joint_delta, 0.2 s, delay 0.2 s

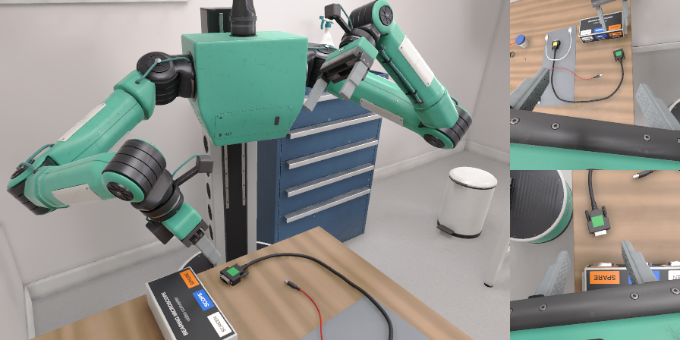R joints 52 48 -39 100 -85 101 -65, 562 -255 103, -14 46 -88, 94 34 2, 65. L joints 71 28 -38 128 -104 90 -8, 487 26 332, 39 -67 -64, -90 -11 -43, 110. Torso joints 568. Base. Camera 1109 -355 521, -84 31 -43, 35 94 0

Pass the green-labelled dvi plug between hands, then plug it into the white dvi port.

R495463460470472492461500 B500500500
